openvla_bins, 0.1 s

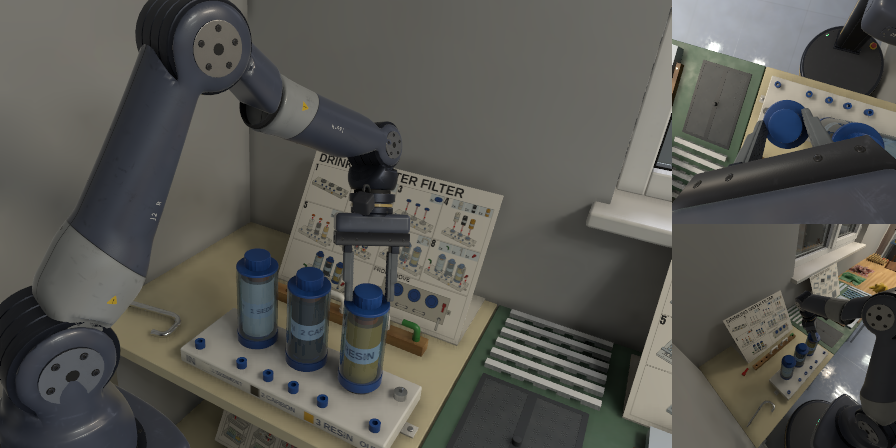R 51 105 855, -3 100 4, -100 -3 -9, 52. Base. Camera 686, 6 -89 -45

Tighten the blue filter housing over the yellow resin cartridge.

128 129 129 138 91 113 120 128 128 128
